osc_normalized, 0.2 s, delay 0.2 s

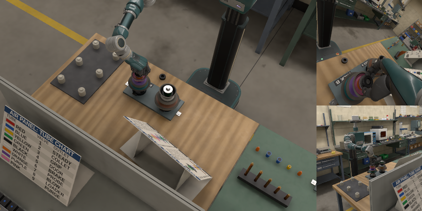R 612 -195 1026, 0 0 -100, -40 92 0, 31, tips 14 23 124, 24 67 126, 6 70 126, -10 40 66, -21 39 60. Base. Camera 1509 445 2506, -45 -26 -85, -55 83 4

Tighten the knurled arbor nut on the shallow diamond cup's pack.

[0.000, 0.002, -0.002, -0.001, -0.005, -0.217, 0.77, 0.003, 0.024, -0.010, -0.002, -0.013, -0.007, -0.003, -0.010, -0.003, 0.000, 0.000, -0.008, 0.003, 0.003, -0.008, 0.000, 0.000, 0.000]
